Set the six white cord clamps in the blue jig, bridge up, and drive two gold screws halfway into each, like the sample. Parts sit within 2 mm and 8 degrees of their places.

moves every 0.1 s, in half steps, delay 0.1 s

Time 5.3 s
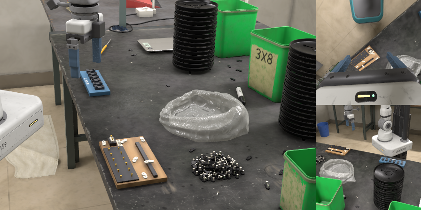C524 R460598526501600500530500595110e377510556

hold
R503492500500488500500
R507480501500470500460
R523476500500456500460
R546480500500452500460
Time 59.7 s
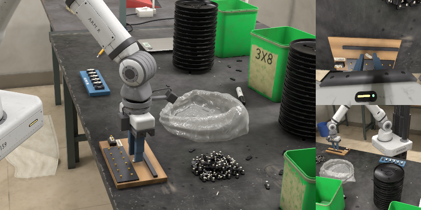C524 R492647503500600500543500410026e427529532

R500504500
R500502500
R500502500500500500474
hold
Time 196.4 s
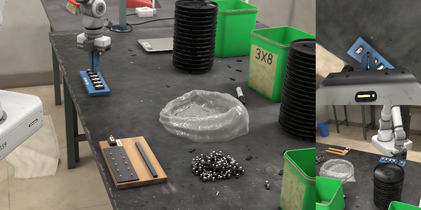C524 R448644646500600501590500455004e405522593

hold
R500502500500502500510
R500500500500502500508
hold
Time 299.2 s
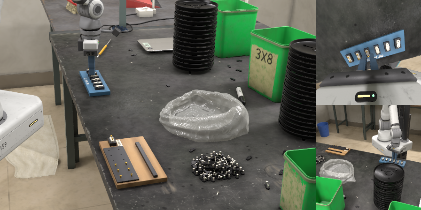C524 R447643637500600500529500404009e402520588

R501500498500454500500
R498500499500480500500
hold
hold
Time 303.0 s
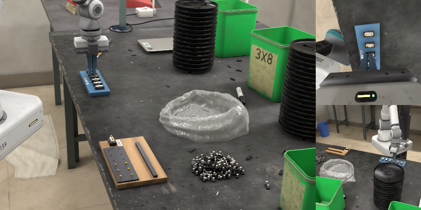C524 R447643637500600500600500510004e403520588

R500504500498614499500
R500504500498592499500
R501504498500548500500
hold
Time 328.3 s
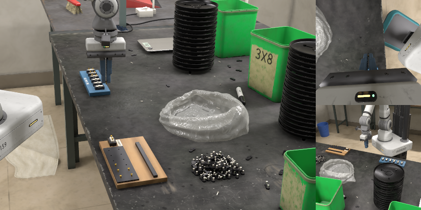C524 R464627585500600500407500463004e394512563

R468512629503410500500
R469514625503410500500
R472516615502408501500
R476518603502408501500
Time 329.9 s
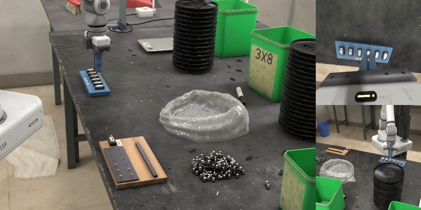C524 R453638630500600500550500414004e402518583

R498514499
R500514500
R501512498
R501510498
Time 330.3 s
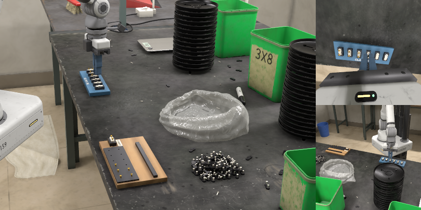C524 R453641630500600500551500414004e403519584

R500510500
R500508500
R500506500
hold
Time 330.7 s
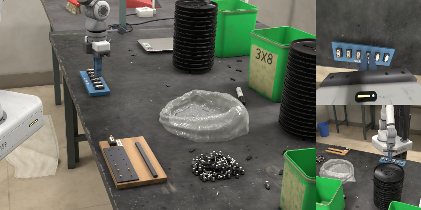C524 R453642630500600500550500414004e404519585

R500502500
R500502500
R500504500
hold
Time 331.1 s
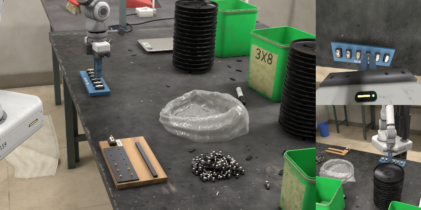C524 R453643630500600500550500414004e405519585

hold
R500504500500546500500
R499504502500594500500
R499504502500614500500
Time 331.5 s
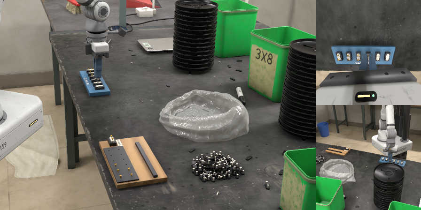C524 R453643630500600500520500402004e405519585

R499504502500614500500
R500504500500614500500
R500504500500616500500
R500504500498616499500
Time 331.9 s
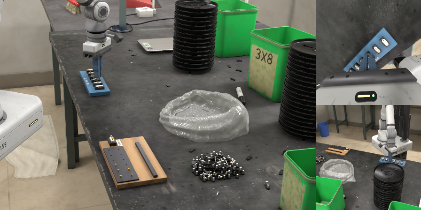C524 R453643630500600501442501419004e405519585

R500504500498616499500
R500504500500616500500
R500504500500616500500
R500504500500614500500
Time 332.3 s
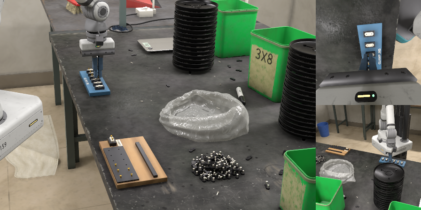C524 R453643630501600500401501489004e405519585

R500504500500614500500
R500504500500616500500
R500504500499616502500
R500504500500616500500
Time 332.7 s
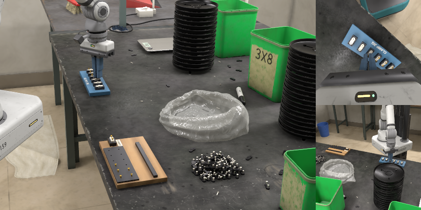C524 R453643631500600500425500566004e405520586

R500504500500616500500
R498504499500614500500
R500504497500614500500
R498504499500616500500
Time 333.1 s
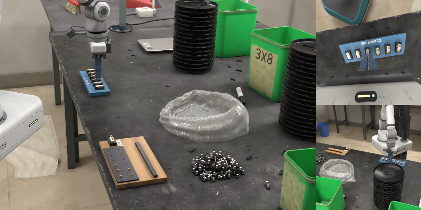C524 R453643630500600500498500600004e405519585

R498504499500616500500
R498504499499616502500
R498504499500616500500
R498504499500616500500
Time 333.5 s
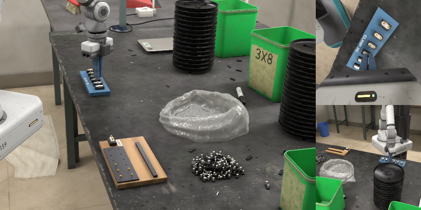C524 R453643630500600500573500568004e405519585

R500504500500614500500
R500504500499614502500
R499504502500616500500
R499504502498616499500
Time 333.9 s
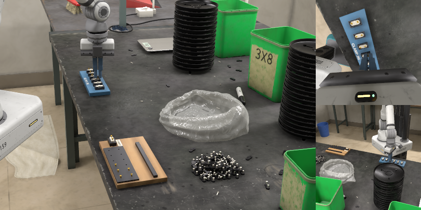C524 R453643630500600500600500492004e405519585

R499504502500608500500
R500504500500570500500
hold
hold
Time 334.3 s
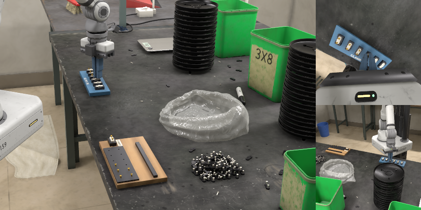C524 R453643630500600500583500444004e405519585

hold
R500502500
R500500500500500500510
R500500500500500500506
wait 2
R499500502500492500500
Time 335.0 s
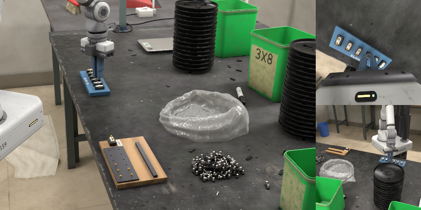C524 R453643630500600500583500444009e405519585

R499498502500452500500
R500498500500408500500
R500498500502384501500
R500498500502380501500
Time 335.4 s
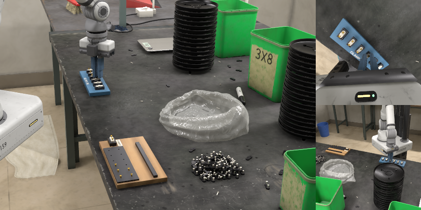C524 R453643630500600500599500485009e405519585

R500498500500380500500
R500500500500380500500
R500500500500378500500
R500500500500378500500
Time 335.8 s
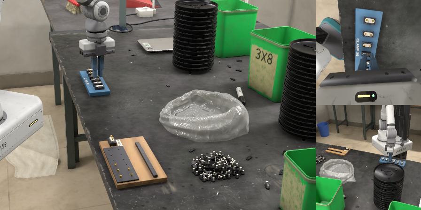C524 R453643630500600500574500567009e404519585

R500500500499380502500
R500500500499380502500
R500500500502380501500
R500500500502378501500
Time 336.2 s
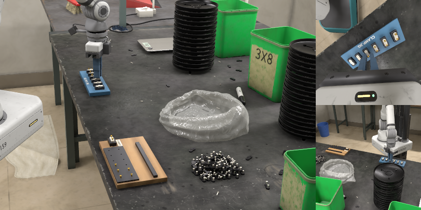C524 R453643630500600500496500600009e404519585

R500500500500378500500
R500500500500380500500
R498500499500380500500
R500500500500380500500
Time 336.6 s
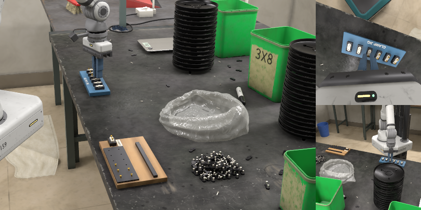C524 R453643630500600500420500560009e404519585

R500500500500378500500
R500500500500378500500
R500500500500380500500
R500500500499388502500
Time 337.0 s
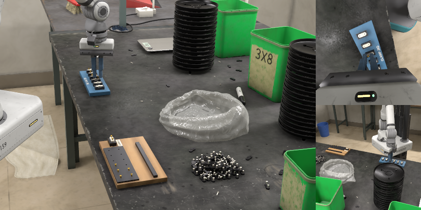C524 R453643630500600500403500476009e404519585

R500498500500428500500
R500500500500472500500
hold
R500500500
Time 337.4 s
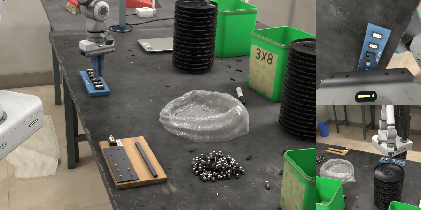C524 R453643630500600500422500437009e405519585

R500498500500494500500
R500498500500452500500
R500500500500406500500
R500500500502384501500
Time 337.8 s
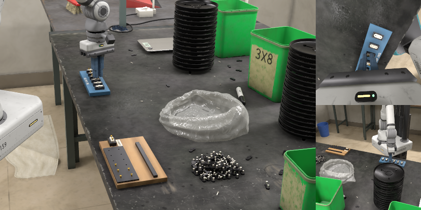C524 R453643630500600500439500421009e404519585

R500500500502380501500
R500502500500380500500
R500502500500386500500
R500500500500416500500
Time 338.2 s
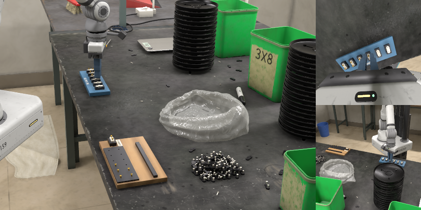C524 R453643630500600500521500402009e405519585

R500500500500452500500
R500500500500480500500
hold
hold
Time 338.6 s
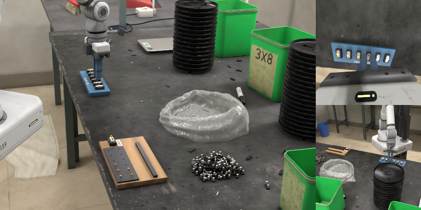C524 R453643630500600500551500414009e405519585

hold
R500500500500500500491
hold
hold
hold
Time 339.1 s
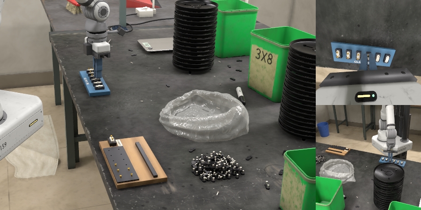C524 R453643630500600500550500414004e405519586

hold
R500502500
R500504500500526500500
R500504500500570500500
R500504500500602500500
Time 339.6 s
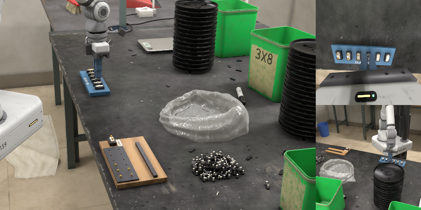C524 R453643630500600500530500405003e405520586

R500504500500614500500
R500504500500616500500
R500504500500616500500
R498504499498614499500
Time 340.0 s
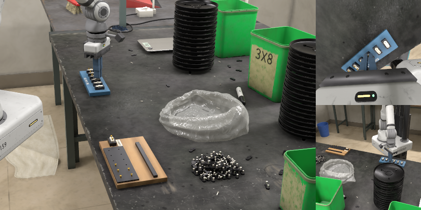C524 R453643630500600500450500413004e405520586

R498504499498616499500
R500504500500616500500
R500504500500616500500
R500504500500616500500
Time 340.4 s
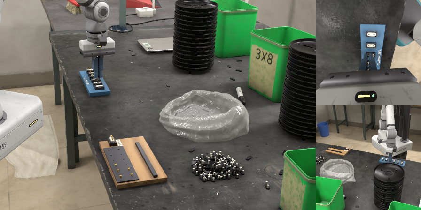C524 R453643630500600500402500479004e405520586

R500504500500616500500
R500504500500614500500
R500504500500614500500
R500504500500616500500
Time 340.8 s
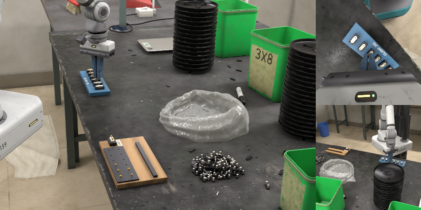C524 R453643630500600500418500558004e405520586

R500504500500616500500
R500504500500616500500
R500504500498616499500
R500504500498616499500
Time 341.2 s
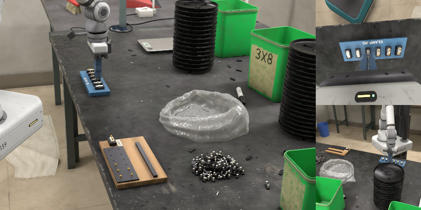C524 R453643630500600500488500599004e405520586

R500504500500616500500
R500504500501616498500
R500504500501616498500
R498504499500616500500
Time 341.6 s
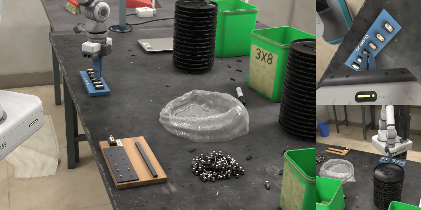C524 R453643630500600500566500575004e405520586

R500504500500616500500
R500504500500616500500
R500504500500614500500
R500504500500614500500
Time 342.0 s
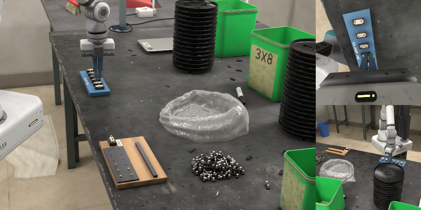C524 R453643630500600500600500502004e405520586

R500504500498616499500
R500504500498592499500
R500504500500546500500
R500504500500514500500
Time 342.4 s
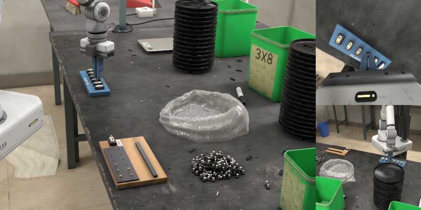C524 R453644630500600500583500444004e405520586

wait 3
R500502500
R500500500500500500510
R500500500500500500506
hold
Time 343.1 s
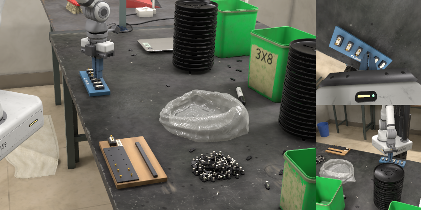C524 R453643630500600500582500443004e405520586

hold
R498500499500492500500
R498498499500452500500
R500496500500406500500
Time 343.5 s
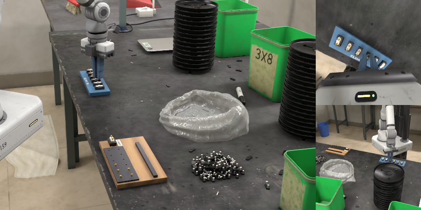C524 R453644630500600500586500449009e405520586

R500498500502384501500
R500500500502380501500
R500500500500380500500
R499498502500378500500
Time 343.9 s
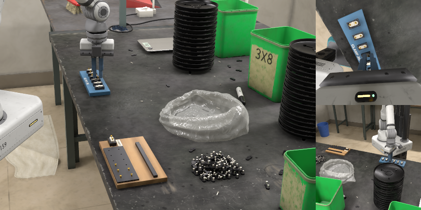C524 R453643630500600500596500529009e405519585

R500500500500378500500
R500500500502380501500
R500500500499380502500
R500500500499380502500
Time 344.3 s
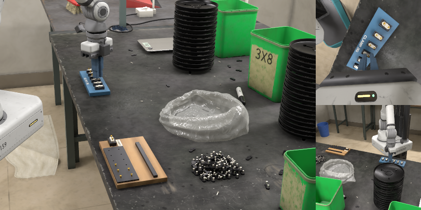C524 R453643630500600500539500592009e405519585

R500500500500378500500
R500500500502378501500
R500500500500380500500
R500500500500380500500
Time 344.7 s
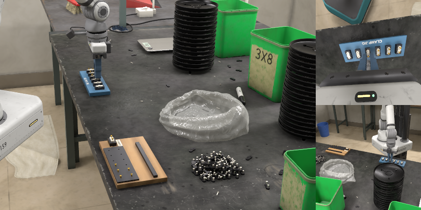C524 R453643630500600500453500588009e405519585

R500500500500380500500
R500498500499380502500
R500500500499378502500
R500500500502378501500
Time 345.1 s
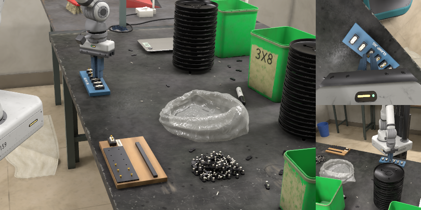C524 R453643630500600500402500520009e405520586

R500500500502380501500
R500500500500380500500
R500500500500378500500
R500500500500378500500
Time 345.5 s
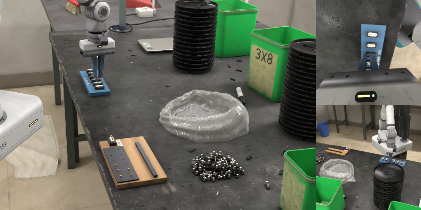C524 R453643630500600500422500437009e405520586

R500500500500380500500
R500500500502380501500
R500500500502380501500
R500500500500386500500
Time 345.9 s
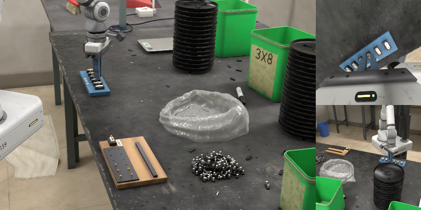C524 R453643630500600500500500400009e405520586

R500500500500416500500
R500500500500452500490
R500500500500480500500
hold
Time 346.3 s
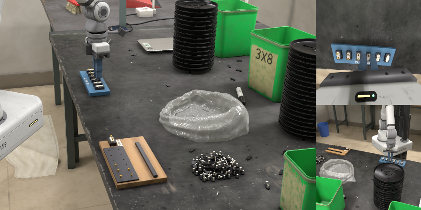C524 R453643630500600500550500413009e405520586

hold
hold
hold
hold
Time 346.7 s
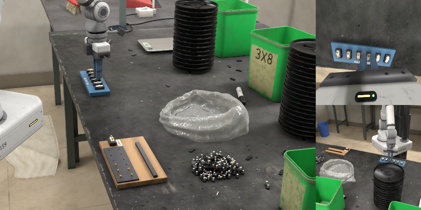C524 R453643631500600500551500414004e405520586

hold
hold
R500502500
R500504500500508500500
R500504500500546500500
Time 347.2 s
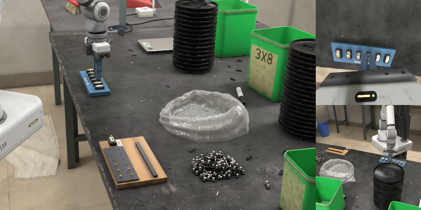C524 R453643631500600500549500413004e405520586

R498504499500588500500
R498504499500610500500
R498504499500614500500
R498504499500616500500
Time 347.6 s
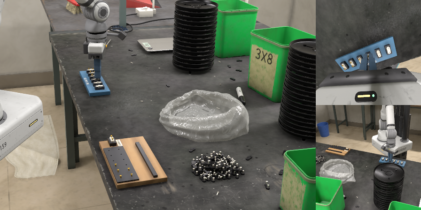C524 R453644630500600500480500402004e405520586

R500504500500616500500
R500504500499616502500
R500504500499616502500
R500504500500616500500
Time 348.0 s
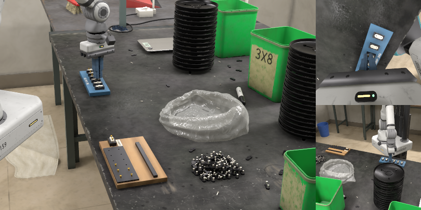C524 R453644630500600500414500449004e405520586

R500504500500616500500
R500504500500616500500
R500504500500616500500
R500504500498616499500
